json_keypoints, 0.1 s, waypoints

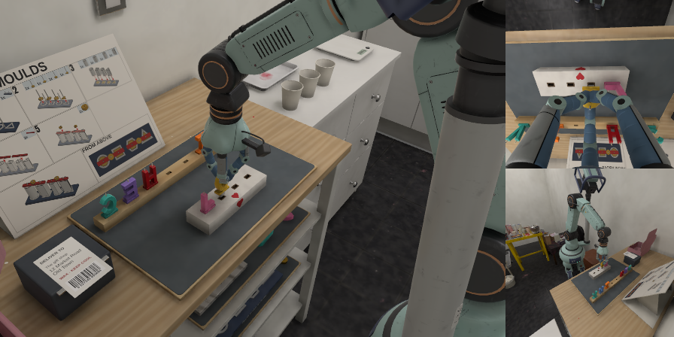R 409 155 108, 3 -3 -100, 25 97 -2, 4, tips 0 -5 146, 4 2 144, -17 11 146. Base. Camera -165 550 691, 60 -49 -63, -60 -80 5
{"arm": {"points": [405.3, 159.0, 227.7, 405.8, 144.1, 108.1, 411.7, 166.9, 107.6], "thumb": [0.0, -4.8, 145.5], "index": [4.2, 1.8, 144.2], "middle": [-17.0, 10.6, 146.0]}, "base": [0.0, 0.0, 0.000]}

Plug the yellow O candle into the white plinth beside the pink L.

{"arm": {"points": [405.7, 159.1, 224.2, 406.3, 145.1, 104.5, 411.6, 165.9, 104.0], "thumb": [0.0, 9.5, 137.2], "index": [-12.0, -6.6, 132.2], "middle": [1.5, -1.2, 135.1]}, "base": [-0.5, -0.2, 0.000]}
